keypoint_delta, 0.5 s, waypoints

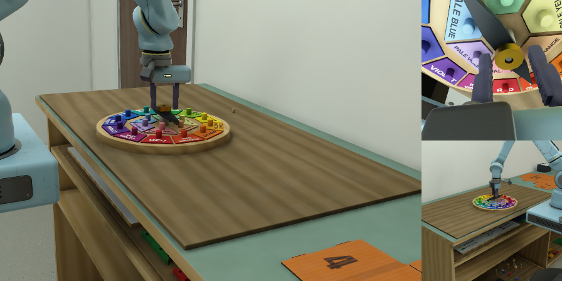R -114 285 1139, 1 100 0, 99 -1 11, 38. Base. Camera 1126, 1 31 95, 100 -4 0

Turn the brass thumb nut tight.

R514500482540500452457500551 B500500500
